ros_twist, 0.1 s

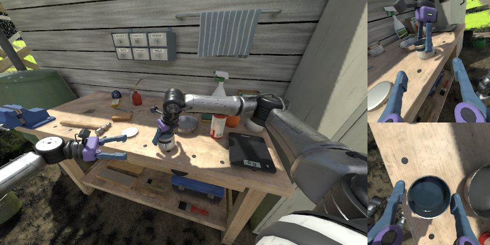R 544 -187 56, 35 8 -93, 22 -97 0, 100. L 553 -10 69, -13 -96 -26, -99 14 0, 100. Camera 118 -44 417, 73 -41 -54, -49 -87 0

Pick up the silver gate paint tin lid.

right_twist: {linear: {x: -0.001, y: 0.001, z: 0.140}, angular: {x: 0.00, y: 0.00, z: 0.00}}
right_gripper: {position: 0.100}
left_twist: {linear: {x: 0.000, y: 0.000, z: 0.000}, angular: {x: 0.00, y: 0.00, z: 0.00}}
left_gripper: {position: 0.100}
